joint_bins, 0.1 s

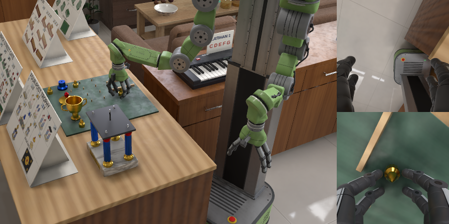R joints 64 1 17 81 137 123 -26, 256 -552 788, 0 0 -100, -17 99 0, 33, tips 18 -25 146, 18 24 146, -18 25 146, -18 -24 146. L joints 10 -34 61 87 119 149 -161, 384 251 908, 0 0 -100, 0 -100 0, 126, tips 18 74 147, 18 -74 147, -18 -74 147, -18 74 147. Torso joints 760. Base. Camera 1532 731 1956, -65 -49 -58, -63 78 4

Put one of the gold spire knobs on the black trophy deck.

128 128 128 128 128 128 128 72 128 128 128 128 128 128 128 128 128 128 128 128 128 128 128 128 128 128 128 255 128 128 128 128 128 128 128 128 128 128 128 128 128 128 128 128
